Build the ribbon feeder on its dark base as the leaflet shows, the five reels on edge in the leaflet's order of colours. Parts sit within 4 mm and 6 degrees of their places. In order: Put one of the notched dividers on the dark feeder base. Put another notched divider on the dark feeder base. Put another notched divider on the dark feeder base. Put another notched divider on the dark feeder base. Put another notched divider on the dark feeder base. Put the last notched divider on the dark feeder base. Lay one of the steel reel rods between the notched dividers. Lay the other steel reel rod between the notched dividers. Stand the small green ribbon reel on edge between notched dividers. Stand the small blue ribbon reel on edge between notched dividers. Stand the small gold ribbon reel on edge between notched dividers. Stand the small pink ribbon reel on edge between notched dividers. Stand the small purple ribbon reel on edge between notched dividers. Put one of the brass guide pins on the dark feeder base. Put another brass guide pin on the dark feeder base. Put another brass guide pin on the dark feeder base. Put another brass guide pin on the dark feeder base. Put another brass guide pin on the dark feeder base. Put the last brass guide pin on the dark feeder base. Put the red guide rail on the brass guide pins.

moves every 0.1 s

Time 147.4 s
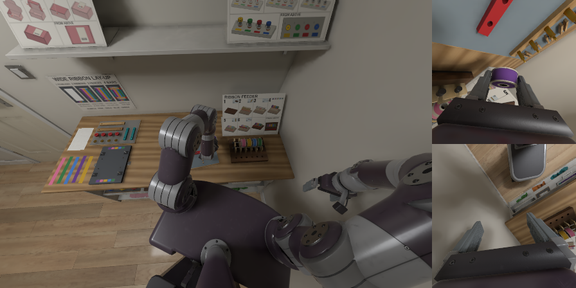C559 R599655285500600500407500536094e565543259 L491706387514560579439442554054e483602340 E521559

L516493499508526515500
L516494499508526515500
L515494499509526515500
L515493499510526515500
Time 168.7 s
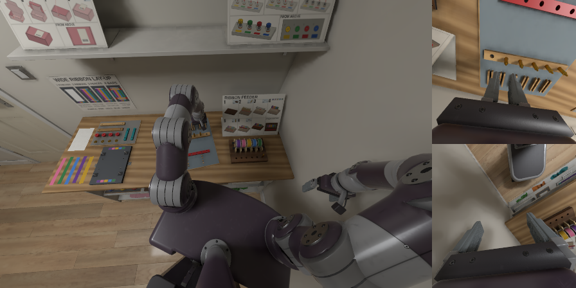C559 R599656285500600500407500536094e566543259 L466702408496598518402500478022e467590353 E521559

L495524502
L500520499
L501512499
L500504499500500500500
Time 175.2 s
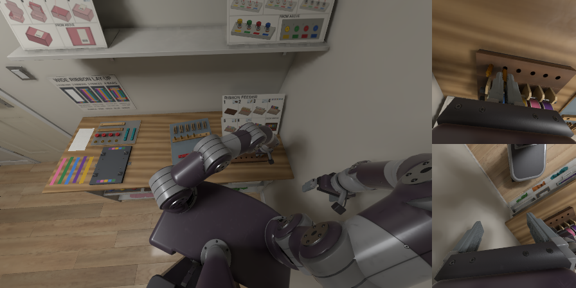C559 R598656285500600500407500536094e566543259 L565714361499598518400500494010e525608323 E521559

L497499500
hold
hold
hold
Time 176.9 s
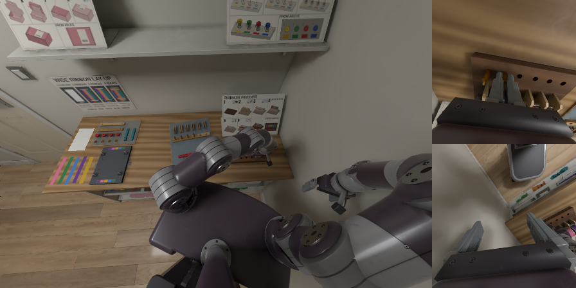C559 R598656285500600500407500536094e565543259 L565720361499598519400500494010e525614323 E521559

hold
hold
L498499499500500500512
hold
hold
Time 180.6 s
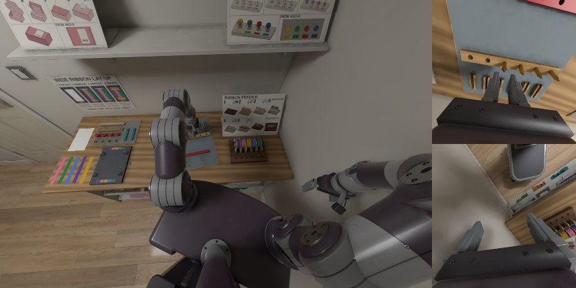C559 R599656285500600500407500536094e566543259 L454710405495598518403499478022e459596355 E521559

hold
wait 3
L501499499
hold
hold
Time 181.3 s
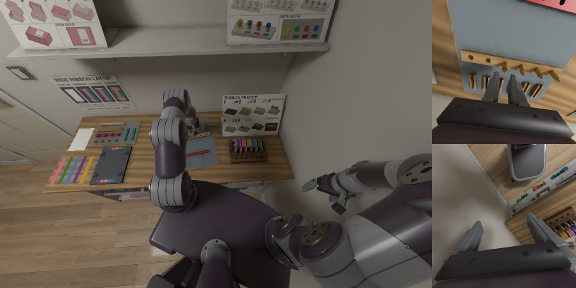C559 R599656285500600500407500536094e566543259 L454710405495598518403499478022e459596355 E521559

hold
L500508499
L500516499
L500520499
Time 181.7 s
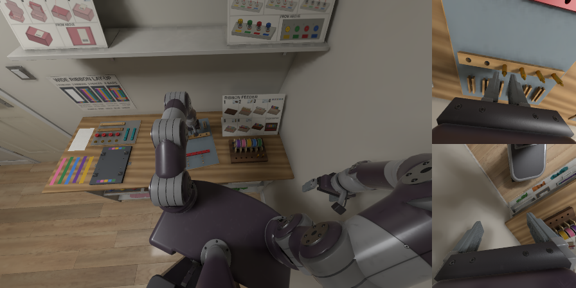C559 R599656285500600500407500536094e566543259 L454714405495598518403499478022e459599355 E521559

L500521499
L500517499
L500512499
L500506498
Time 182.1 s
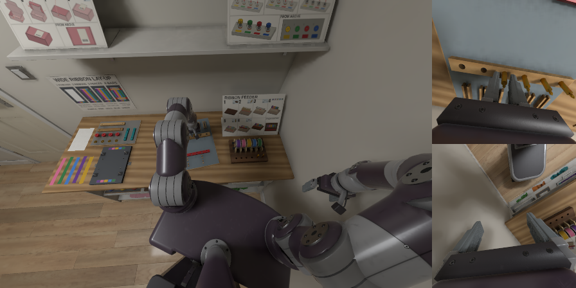C559 R599656285500600500407500536094e566543259 L455722405495598518403499478022e459607356 E521559

hold
hold
hold
L500499499500500500478
hold
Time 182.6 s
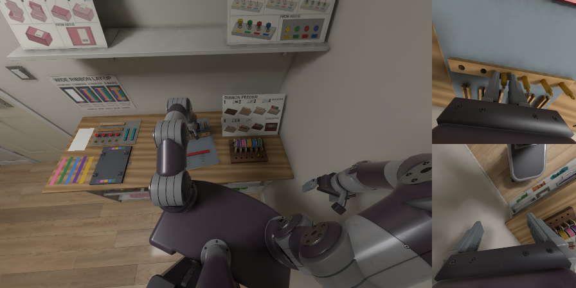C559 R599656285500600500407500536094e566543259 L455722405495598518403499478021e459607356 E521559

hold
hold
L500497499
L500487499
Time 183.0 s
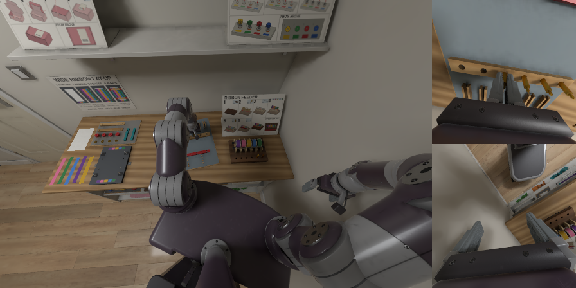C559 R599656285500600500407500536094e566543259 L455722405495598518403499478010e459607356 E521559

L501475499
L507467495499500500500
L516466489498501499500
L529476481497502499500
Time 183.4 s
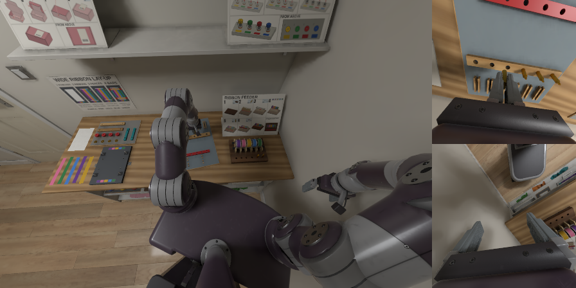C559 R599656285500600500407500536094e566543259 L458709403496598517402499478010e461595354 E521559

L540487474496502499500
L546493471495502499500
L547496471495502499500
L548498471496502499500
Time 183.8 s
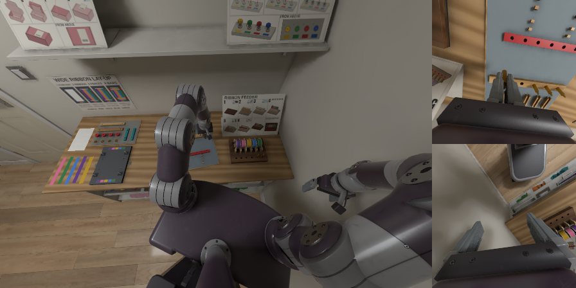C559 R599656285500600499407500536094e566543259 L479705390497599511402499481010e473588350 E521559

L548498472497503499500
L549497474498503499500
L549497475498502499500
L549497476499502499500
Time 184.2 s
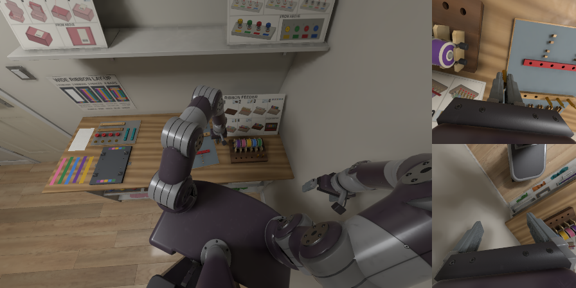C559 R599656285500600500407500536094e566543259 L501704379497600508401499485010e488586345 E521559

L550497477500503499500
L550498478500503499500
L550498479501502499500
L550498481502502499500
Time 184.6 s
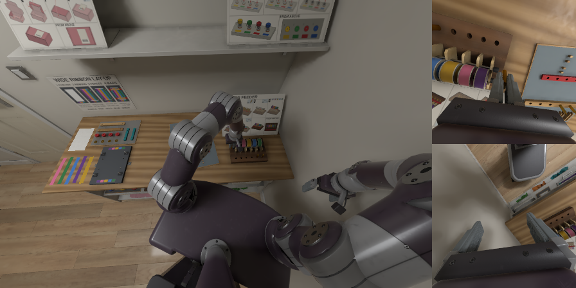C559 R599656285500600500407500536094e566543259 L523704370498599510401499488010e502586337 E521559

L551498482502503499500
L552498483503503500500
L552499484504502500500
L550501485504502499500
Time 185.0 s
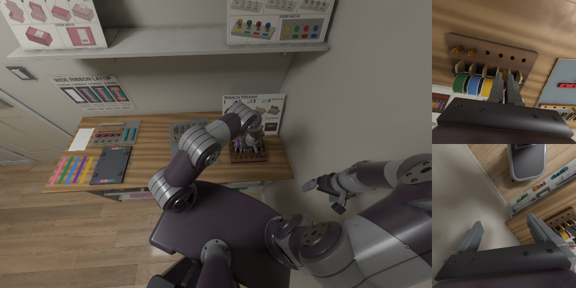C559 R599656285500600500407500536094e566543259 L546703363497599515400499492010e514590328 E521559

L546505487504503499500
L529516492
L511524497
L502523499501500499500
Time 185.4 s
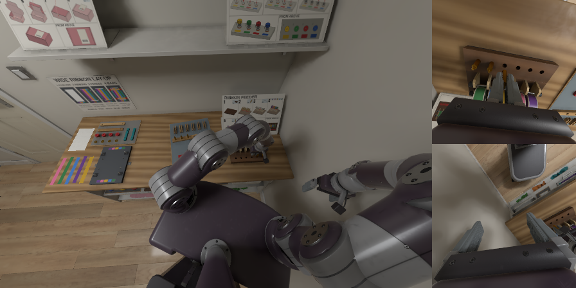C559 R598656285500600500407500536094e565543259 L556711360498598518400499494010e521600324 E521559

L499516499
L499508499
hold
hold
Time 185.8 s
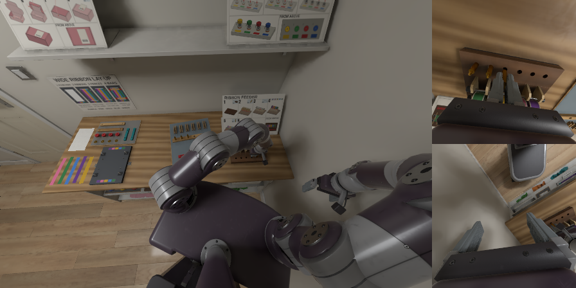C559 R599656285500600500407500536094e566543259 L556715360498598519400499494010e522604324 E521559

hold
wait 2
L498499500
L497499500
hold
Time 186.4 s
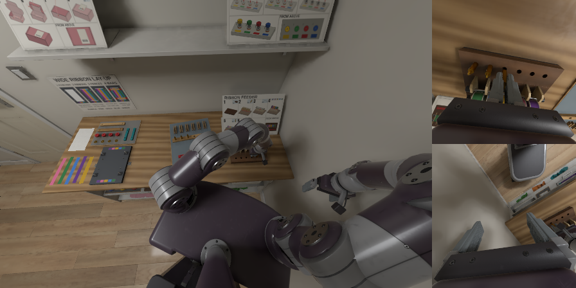C559 R599656285500600500407500536094e566543259 L556715360498598519400499494010e522604324 E521559

hold
hold
L499503500
L499505500
L499503500
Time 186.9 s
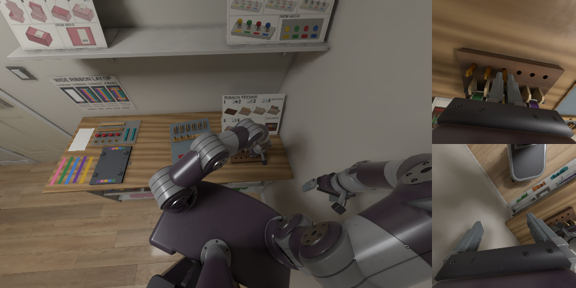C559 R599656285500600500407500536094e566543259 L556716361498598518400499494010e522605324 E521559

hold
hold
L499502499501500500500
L499506500
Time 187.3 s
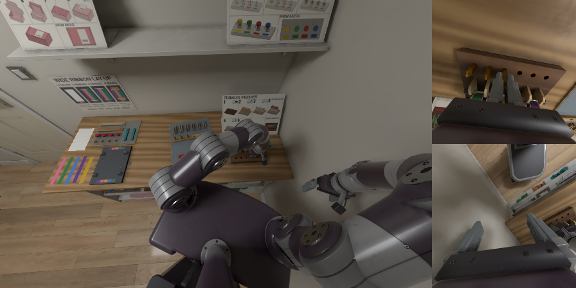C559 R599656285500600500407500536094e566543259 L556717361498598519400499493010e522606324 E521559

L499509500
L499509500
L499505500
hold
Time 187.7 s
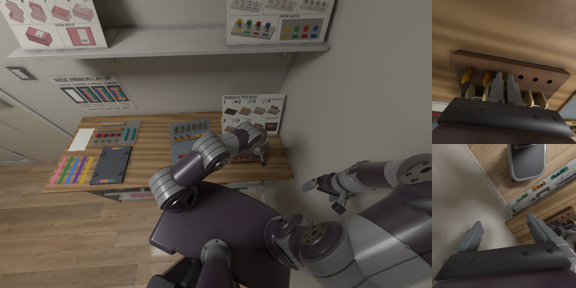C559 R599656285500600500407500536094e566543259 L556720361498598519400499494010e522609324 E521559

hold
L498500500500500500512
hold
hold
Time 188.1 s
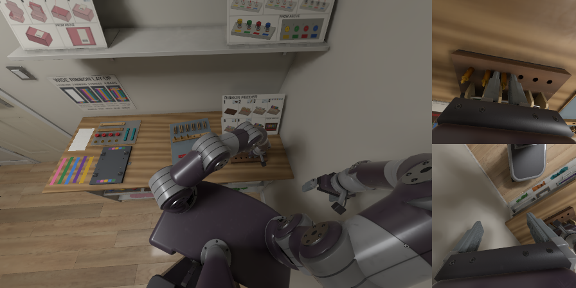C559 R599656285500600500407500536094e566543259 L556721361498598519400499494022e522609324 E521559

hold
L499492499
L499480499
L498470500
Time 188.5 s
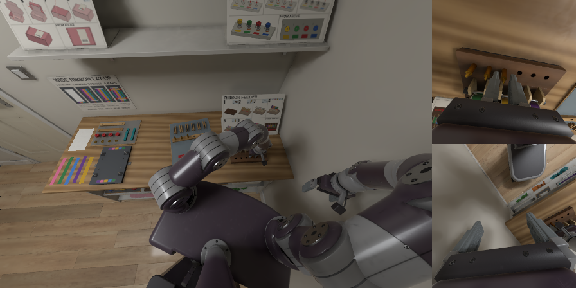C559 R598656285500600500407500536094e566543259 L556715361498598519400499494022e522606324 E521559

L495464501
L485466504499500500500
L470473509497499500500
L458482514496498500500
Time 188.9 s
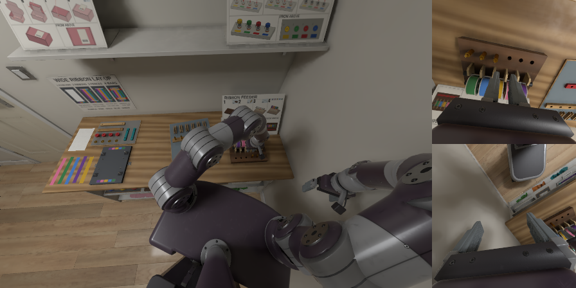C559 R598656285500600500407500536094e565543260 L547702364499599517400500493022e517591326 E521559

L451491517496497500500
L448496518496497500500
L447497517496498500500
L448497517497498500500
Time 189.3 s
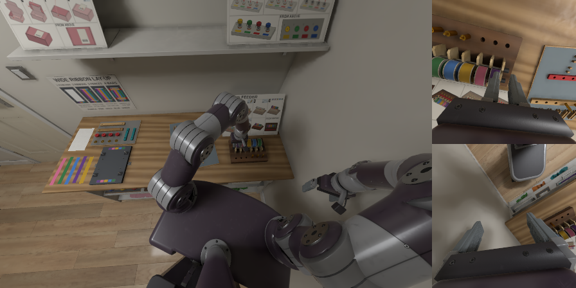C559 R599656285500600500407500536094e566543259 L528700371499599511401500490022e505585334 E521559

L448497518498498500500
L448497518498498501500
Re500501500 L447497518499497501500e470495519
L447498519
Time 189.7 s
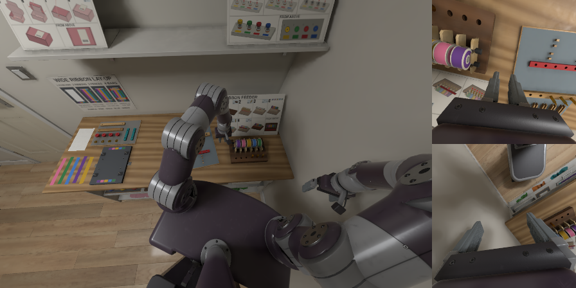C559 R599656285500600500407500536094e566544259 L502700380499600508401500486022e491582342 E521559

L447498519500498501500
L448498518501497501500
L448498519
L447497519502498501500
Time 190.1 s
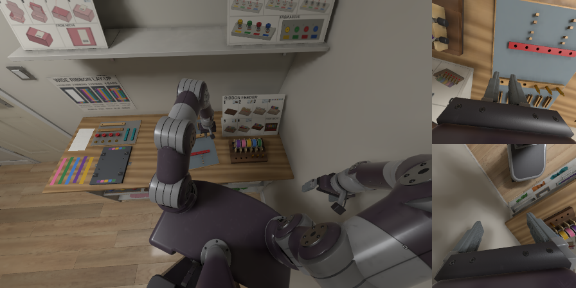C559 R599656285500600500407500536094e566544259 L479699388499600509401500483022e476582348 E521559

L448497519503497501500
L448498520503497501500
L448498520504498502500
L448499519505498502500
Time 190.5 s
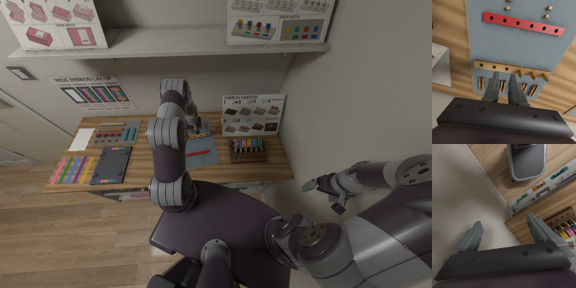C559 R599656285500600500407500536094e566544259 L460699396498599513402500480022e462583351 E521559

L449502519505498502500
L460510515
L479521507502499501500
L492524503
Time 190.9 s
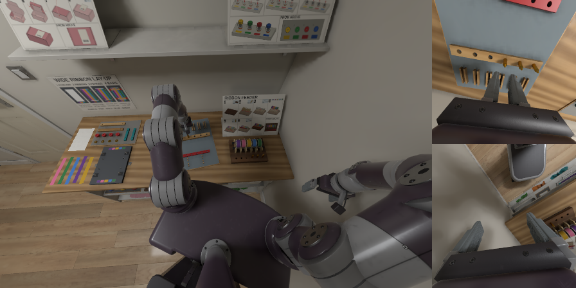C559 R599656285500600500407500536094e566544259 L443705402496598517402500478022e452590353 E521559

L498520500
L500512499
hold
hold
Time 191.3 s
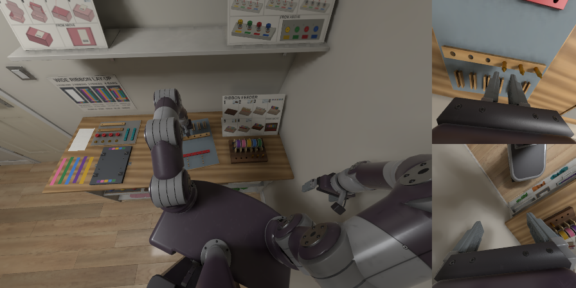C559 R599656285500600500407500536094e566544259 L443710402496598518402500478022e451595354 E521559

hold
hold
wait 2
L502499499
hold
